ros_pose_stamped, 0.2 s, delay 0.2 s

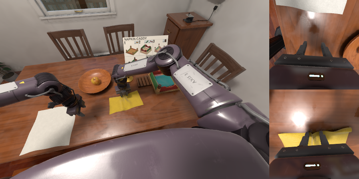R 519 -6 13, -1 0 -100, 9 -100 0, 37. L 400 271 109, 0 0 -100, 100 0 0, 51. Base. Head -12 56. Camera 125 -13 671, 55 -12 -83, -21 -98 0
right_pose: {position: {x: 0.5194, y: -0.0059, z: 0.0135}, orientation: {x: 0.999, y: 0.047, z: -0.003, w: 0.001}}
right_gripper: {position: 0.0366}
left_pose: {position: {x: 0.3995, y: 0.2706, z: 0.1092}, orientation: {x: 0.707, y: 0.707, z: 0.000, w: 0.002}}
left_gripper: {position: 0.0510}
base: {forward: 0.0000, left: 0.0000, turn_left: 0.000}
head: {pan: -0.208, tilt: 0.976}

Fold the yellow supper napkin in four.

right_pose: {position: {x: 0.5191, y: -0.0067, z: 0.0106}, orientation: {x: 0.999, y: 0.047, z: -0.003, w: 0.001}}
right_gripper: {position: 0.0296}
left_pose: {position: {x: 0.3997, y: 0.2707, z: 0.1092}, orientation: {x: 0.707, y: 0.707, z: 0.000, w: 0.002}}
base: {forward: 0.0000, left: 0.0001, turn_left: 0.000}
